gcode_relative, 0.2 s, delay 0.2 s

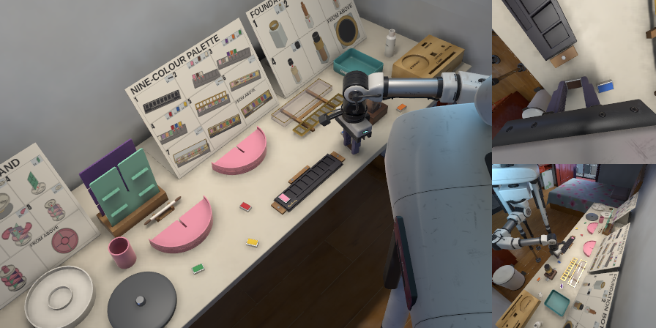R 639 206 798, 0 0 -100, 87 49 0, 29. Base. Camera -369 347 1909, 65 11 -75, 4 -99 -11

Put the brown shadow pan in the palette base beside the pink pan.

G91 G1 X-2.6 Y3.2 Z13.7 A0.0 B0.0 C0.5 S21.0
